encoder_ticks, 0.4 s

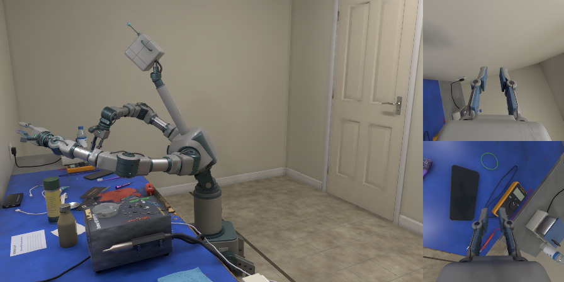R joints 152 25 -102 95 -82 82 4, 625 -73 135, 43 0 -90, 81 -44 39, 20. L joints 129 42 -89 66 45 6 -49, 858 234 320, 83 -47 28, -33 -2 94, 26. Torso joints 67. Base. Camera 192 1817 588, -11 -97 -22, -99 12 -1
3773,2338,885,3130,1119,2976,2096,20,3516,2524,1035,2800,2557,2115,1490,26,67,0,0,2048

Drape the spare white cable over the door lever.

3740,2290,859,3089,1047,2914,2344,20,3673,2498,693,2780,2357,2294,1563,26,67,0,0,2048
